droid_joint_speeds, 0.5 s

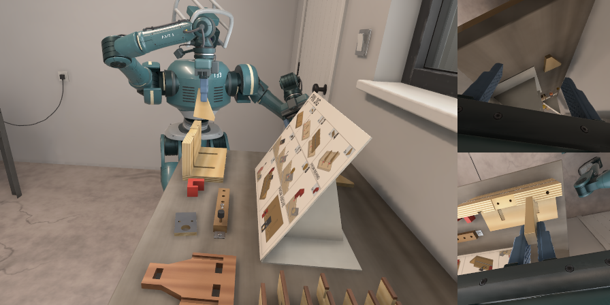R joints 118 21 -86 86 115 -104 -4, 435 -57 1053, 2 1 -100, -95 30 -1, 11. L joints 33 47 -7 133 45 -105 165, 464 303 939, 70 2 -71, 54 65 54, 88. Torso joints 262. Base. Camera 1361 -238 1240, -89 26 -37, 27 96 5

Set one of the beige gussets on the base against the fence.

[-0.04, 0.02, -0.04, 0.05, -0.01, 0.04, 0.02, 1.00, 0.00, 0.00, 0.00, 0.00, 0.00, 0.00, 0.00, 0.20, -0.001, 0.000, 0.000, 0.000]
